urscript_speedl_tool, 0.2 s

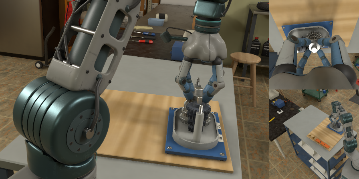R 180 322 764, 0 100 0, 85 0 53, 39, tips 0 -28 155, 29 0 156, 0 30 156, -29 0 156. Base. Camera 436, 2 39 92, 100 -5 0

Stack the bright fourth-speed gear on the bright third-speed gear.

speedl(in_tool([0.001, -0.003, -0.028, 0.00, 0.00, 0.00]), a=5)
rq_move(168)
set_thumb([0.000, -0.140, 0.045])
set_index([0.183, 0.000, 0.072])
set_middle([0.000, 0.178, 0.070])
set_ring([-0.188, 0.000, 0.072])
set_base([0.000, 0.000, 0.00])
